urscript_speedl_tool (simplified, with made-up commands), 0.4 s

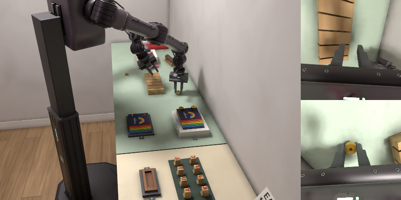R 161 887 1606, 0 100 0, -97 0 24, 25. L 12 788 1681, 47 85 25, 86 -50 12, 28. Base. Camera 913, -1 51 86, 100 2 0

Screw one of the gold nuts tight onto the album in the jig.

right: speedl(in_tool([0.100, 0.043, -0.105, 0.01, 0.00, -0.39]), a=5)
right: rq_move(255)
left: speedl(in_tool([0.000, 0.000, 0.000, 0.00, 0.00, 0.00]), a=5)
left: rq_move(191)
set_base([0.000, 0.000, 0.000])
